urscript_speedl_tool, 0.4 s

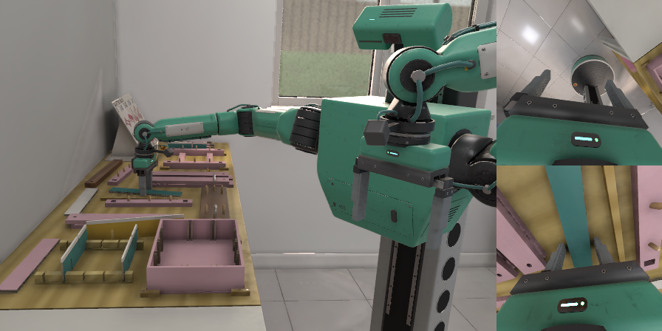R -345 492 1491, 0 100 0, -11 0 -99, 57. L 214 232 582, 0 100 0, -62 0 78, 110. Base. Camera 506, 1 25 97, 100 -4 0

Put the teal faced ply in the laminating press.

speedl(in_tool([-0.001, 0.001, 0.004, 0.00, 0.00, 0.00]), a=5) # right
rq_move(163) # right
speedl(in_tool([0.000, 0.000, 0.000, 0.00, 0.00, 0.00]), a=5) # left
rq_move(0) # left
set_base([0.000, 0.000, 0.000])
